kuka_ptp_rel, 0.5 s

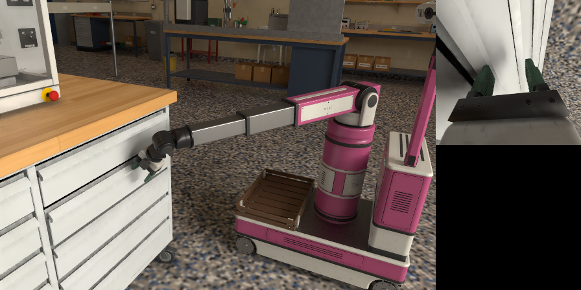R joints -52 85 213 213 -30 -64 -30, 641 758 87, 58 0 -82, -82 1 -58, 59. Camera -147 1750 728, 39 -84 -39, -90 -43 3

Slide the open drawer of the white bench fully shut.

GRIP(59.8)
